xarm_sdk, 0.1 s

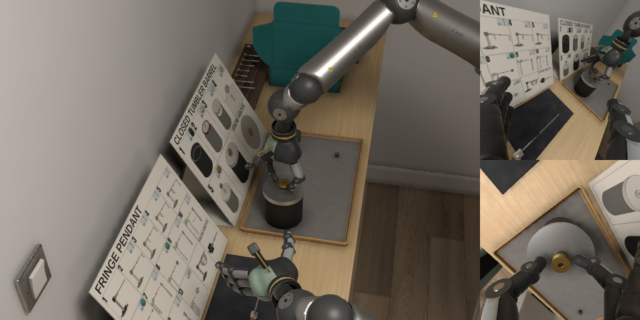R 584 5 130, 0 0 -100, 89 -45 0, 36, tips 0 -28 145, 23 100 131, 0 26 146, -23 100 132. L 546 360 243, 55 -76 -36, -70 -65 30, 126, tips 0 76 145, 23 -74 147, 0 -74 147, -23 -74 147. Base. Camera 273 1233 1249, 25 -73 -64, -95 -30 -3
right.set_servo_cartesian([584.3, 5.0, 130.4, 180.0, 0.2, 63.3])
right.set_gripper_position(242)
right.move_thumb(0.0, -27.8, 145.1)
right.move_index(23.0, 100.2, 131.4)
right.move_middle(0.0, 25.9, 146.5)
right.move_ring(-23.0, 99.6, 131.5)
left.set_servo_cartesian([546.4, 359.9, 242.6, 140.1, -61.8, -10.6])
left.set_gripper_position(850)
left.move_thumb(0.0, 75.7, 144.9)
left.move_index(23.0, -74.1, 146.5)
left.move_middle(0.0, -74.1, 146.5)
left.move_ring(-23.0, -74.1, 146.5)
base.move(0.0, 0.0, 0.0)

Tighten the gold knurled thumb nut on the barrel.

right.set_servo_cartesian([584.2, 5.1, 130.3, 180.0, 0.2, 63.3])
right.set_gripper_position(244)
right.move_thumb(0.0, -27.7, 145.2)
right.move_index(23.0, 101.9, 129.3)
right.move_middle(0.0, 25.7, 146.5)
right.move_ring(-23.0, 102.3, 130.0)
left.set_servo_cartesian([546.5, 360.0, 242.5, 140.2, -61.8, -10.7])
base.move(-0.1, 0.0, 0.0)
